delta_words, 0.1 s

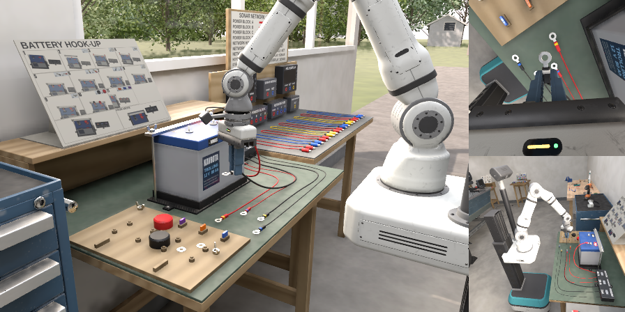R 6 339 982, -1 100 0, -54 0 84, 11. Base. Camera 487, 0 30 96, 100 -1 0

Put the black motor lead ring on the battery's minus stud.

R left 21 up 59 away 29 cw 15 close 11
